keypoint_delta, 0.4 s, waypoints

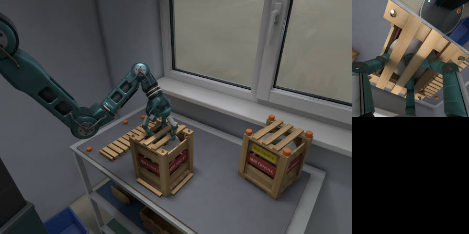R -75 533 739, 2 100 -1, -78 2 63, 65, tips 0 -57 151, 28 16 149, -28 16 149. Base. Camera 775, -2 53 85, 100 4 0

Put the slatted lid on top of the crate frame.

R500504500488500509511499490t500512499i498495499m502495499 B500500500
